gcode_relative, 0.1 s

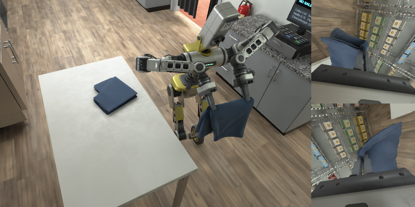R 501 -178 1163, 79 10 -61, -61 -3 -79, 7. L 490 24 1164, 79 -2 -61, 61 3 79, 5. Base. Camera 1112 -687 1937, -66 23 -72, 29 96 3

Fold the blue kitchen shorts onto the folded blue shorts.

T2 G91 G1 X0.1 Y-1.1 Z-0.1 A0.0 B0.0 C0.0 S0.0
M100 (base) -0.5 0.0 0.1
